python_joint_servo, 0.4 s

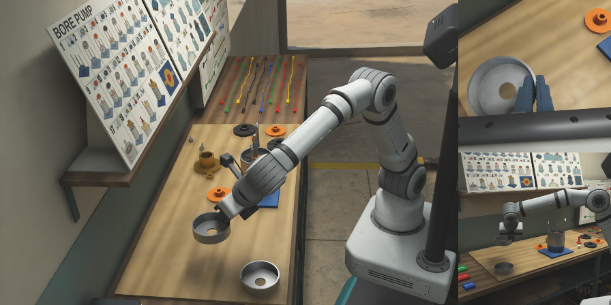R joints -72 23 82 -41 73 -86, 373 509 129, 63 -10 -77, -17 -99 0, 5. Torso joints 280. Base. Camera -178 1279 871, 48 -71 -51, -86 -51 -9
arm.servo_j([-1.259, 0.407, 1.432, -0.724, 1.272, -1.505])
arm.gripper.move(0.005)
torso.move(0.280)
base.move(0.000, 0.000, 0.000)

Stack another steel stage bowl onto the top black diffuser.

arm.servo_j([-1.196, 0.223, 1.506, -0.705, 1.317, -1.627])
arm.gripper.move(0.000)
